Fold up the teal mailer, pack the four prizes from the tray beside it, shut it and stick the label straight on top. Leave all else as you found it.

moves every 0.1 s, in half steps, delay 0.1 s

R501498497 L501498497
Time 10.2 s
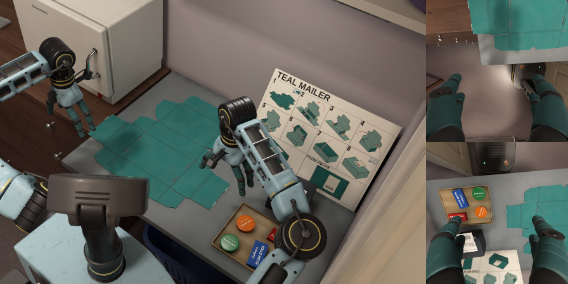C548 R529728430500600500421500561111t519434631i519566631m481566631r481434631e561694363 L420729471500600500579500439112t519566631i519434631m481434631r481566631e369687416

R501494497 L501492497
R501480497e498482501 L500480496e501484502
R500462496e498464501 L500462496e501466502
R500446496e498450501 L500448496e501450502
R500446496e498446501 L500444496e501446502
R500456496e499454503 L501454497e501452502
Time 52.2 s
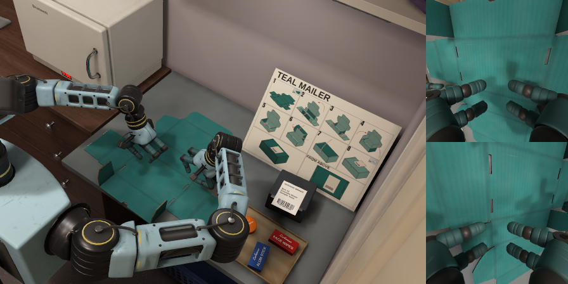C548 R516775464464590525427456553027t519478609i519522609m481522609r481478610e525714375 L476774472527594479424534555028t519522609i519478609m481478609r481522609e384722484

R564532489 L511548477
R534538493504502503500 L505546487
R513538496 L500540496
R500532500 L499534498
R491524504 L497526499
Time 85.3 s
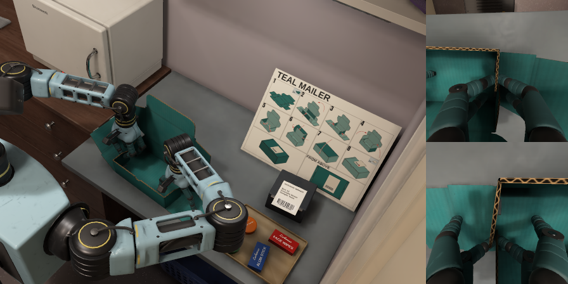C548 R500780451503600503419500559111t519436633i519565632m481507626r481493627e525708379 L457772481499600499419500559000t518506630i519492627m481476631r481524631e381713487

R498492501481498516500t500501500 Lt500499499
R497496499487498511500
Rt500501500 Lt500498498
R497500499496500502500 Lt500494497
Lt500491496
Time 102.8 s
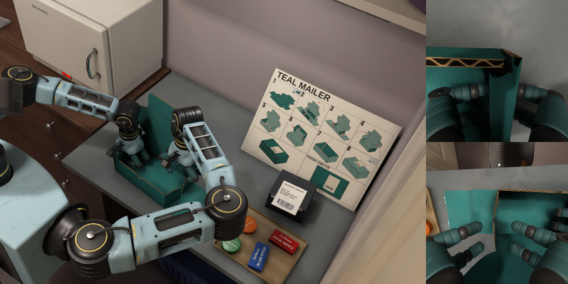C548 R500759451496600494419500559039t519472612i519528612m481528612r481472612e525700381 L458787483500600500421500561005t519511607i519490605m481490605r481511608e384715486

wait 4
R503502501
hold
hold
hold
R513516489512502507500t500503498i500497498m500498498r500502498 L500510496
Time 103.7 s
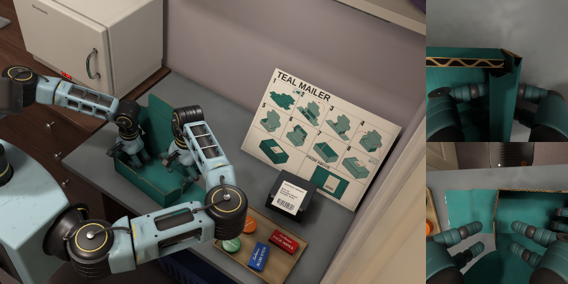C548 R500759451496600494419500559039t519472612i519528612m481528612r481472612e525700381 L458787483500600500421500561005t519511607i519490605m481490605r481511608e384715486

R525532477523506516500 L498506496
R536544465532508525500t500503498i500497498m500498498r500503498 L490506503
R543544460534506528500t500503498i500497498m500497498r500503498 L482506509
R546544458533504531500t500503499i500497499m500497499r500503499 L475506517i500502499r500495496
R549544459531502532500t500501499i500498499m500498499r500502499 L467506523
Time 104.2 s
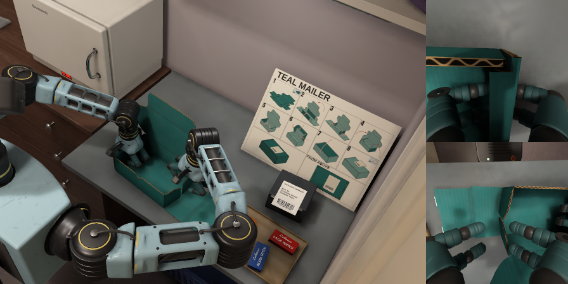C548 R507767445481597513423477559030t519477609i519524609m481524609r481476609e529705363 L457787484500600501421500561005t519511607i519490605m481489605r481510607e382715486

R546548462527502534500t500504498i500495497m500494497r500506497 L465506524
R544550466524502531500t500500501i500499500m500499500r500501500 L465506524
R532552474518500523500t500500501 L467506523
R519550484m500501501 L467506523t500498499
R505536493 L467506523
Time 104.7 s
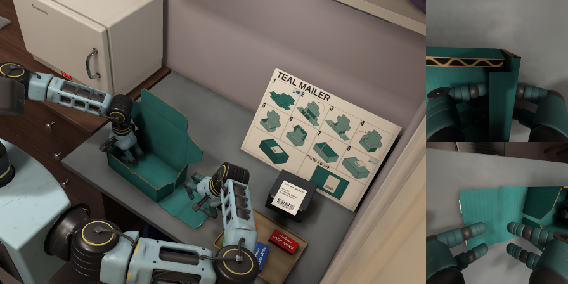C548 R514777439463589528430454554027t519478609i519522609m481522609r481478609e528710350 L451787488500600501421500561005t519511607i519490605m481489605r481510607e376714488

R499520498 L467508523
L475512517r500496497
L483516510
hold
hold
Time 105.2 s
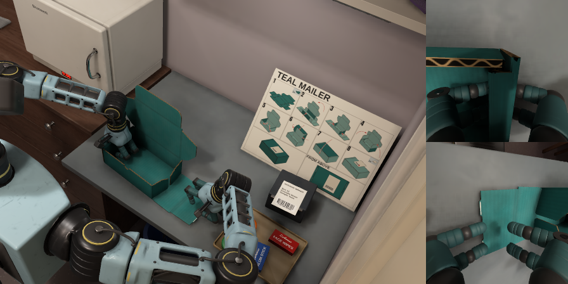C548 R514780439463588529430453554027t519478609i519522609m481522609r481478609e528710350 L448787491500600501421500561005t519511607i519489605m481489605r481510607e373714489

hold
Li500502500m500502500
Lt500498498
hold
Lm500503499
Lr500495496
R495498504
R494498505
Li500503499
R495498503
